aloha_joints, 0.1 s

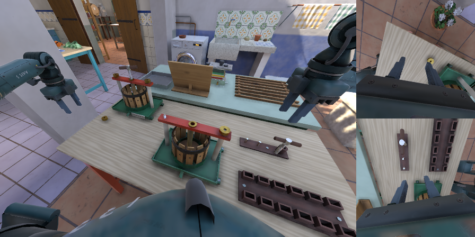R joints 126 58 -113 104 -71 94 -48, 433 -297 270, 0 -1 -100, -100 0 0, 44. L joints 91 61 -88 49 -92 93 -103, 505 571 157, -2 0 -100, 100 -2 -2, 53. Torso joints 336. Base. Head 7 43. Camera 112 11 509, 73 9 -68, 12 -99 0
[1.589, 1.056, -1.543, 0.852, -1.600, 1.631, -1.801, 0.49, 2.206, 1.011, -1.976, 1.808, -1.233, 1.648, -0.830, 0.40, 0.336, 0.000, 0.000, 0.000, 0.123, 0.749]

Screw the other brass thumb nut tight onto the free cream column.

[1.590, 1.058, -1.544, 0.855, -1.601, 1.632, -1.799, 0.49, 2.207, 1.012, -1.975, 1.809, -1.233, 1.649, -0.829, 0.40, 0.336, 0.009, 0.019, -0.088, 0.124, 0.750]
